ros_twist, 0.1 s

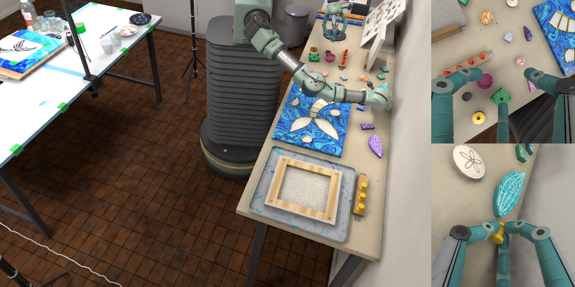R 692 -313 20, 45 69 -57, 88 -23 41, 9, tips 0 -14 145, 10 5 145, -10 7 146. L 458 17 190, 22 -41 -89, -24 -90 36, 70, tips 0 43 147, 37 -22 147, -37 -22 147. Base. Camera 12 -1666 1074, -7 68 -73, 99 11 0

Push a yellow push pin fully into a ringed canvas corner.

right_twist: {linear: {x: -0.012, y: 0.000, z: 0.022}, angular: {x: 0.00, y: 0.00, z: 0.00}}
right_gripper: {position: 0.000}
right_thumb: {thumb_x: 0.000, thumb_y: 0.000, thumb_z: 0.000}
right_index: {index_x: 0.000, index_y: 0.000, index_z: 0.000}
right_middle: {middle_x: 0.000, middle_y: 0.000, middle_z: 0.000}
left_twist: {linear: {x: 0.000, y: 0.000, z: 0.000}, angular: {x: 0.00, y: 0.00, z: 0.00}}
left_gripper: {position: 0.070}
left_thumb: {thumb_x: 0.000, thumb_y: 0.000, thumb_z: 0.000}
left_index: {index_x: 0.000, index_y: 0.000, index_z: 0.000}
left_middle: {middle_x: 0.000, middle_y: 0.000, middle_z: 0.000}
cmd_vel: {linear: {x: 0.000, y: 0.000}, angular: {z: 0.00}}
